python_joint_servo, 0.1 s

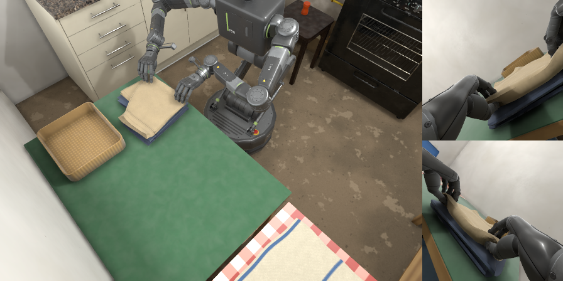R joints 24 69 -30 122 18 -15 47, 521 -226 837, 58 33 -75, 65 37 67, 2, tips 21 41 123, 27 59 126, 5 58 126, -13 53 122, -27 53 109. L joints 76 16 -95 116 -15 -99 92, 518 -31 837, 68 -3 -74, -74 3 -68, 2, tips 17 -42 122, 25 -58 126, 4 -59 125, -13 -54 122, -28 -54 110. Torso joints 179. Base. Camera 1107 649 1871, -41 -34 -85, -63 77 0
right.servo_j([0.415, 1.196, -0.529, 2.132, 0.318, -0.258, 0.824])
right.gripper.move(0.002)
right.move_thumb(0.021, 0.041, 0.123)
right.move_index(0.027, 0.059, 0.126)
right.move_middle(0.005, 0.058, 0.126)
right.move_ring(-0.013, 0.053, 0.122)
right.move_little(-0.027, 0.053, 0.109)
left.servo_j([1.332, 0.279, -1.665, 2.032, -0.258, -1.725, 1.605])
left.gripper.move(0.002)
left.move_thumb(0.017, -0.042, 0.122)
left.move_index(0.025, -0.058, 0.126)
left.move_middle(0.004, -0.059, 0.125)
left.move_ring(-0.013, -0.054, 0.122)
left.move_little(-0.028, -0.054, 0.110)
torso.move(0.179)
base.move(0.000, 0.000, 0.000)

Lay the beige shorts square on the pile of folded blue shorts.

right.servo_j([0.429, 1.186, -0.545, 2.116, 0.320, -0.252, 0.813])
right.gripper.move(0.000)
right.move_thumb(0.019, 0.069, 0.109)
right.move_index(0.020, 0.039, 0.117)
right.move_middle(0.005, 0.048, 0.121)
right.move_ring(-0.012, 0.051, 0.121)
left.servo_j([1.327, 0.280, -1.667, 2.023, -0.263, -1.717, 1.608])
left.gripper.move(0.000)
left.move_thumb(0.019, -0.068, 0.109)
left.move_index(0.020, -0.040, 0.118)
left.move_middle(0.005, -0.050, 0.121)
left.move_ring(-0.012, -0.053, 0.121)
left.move_little(-0.028, -0.055, 0.110)
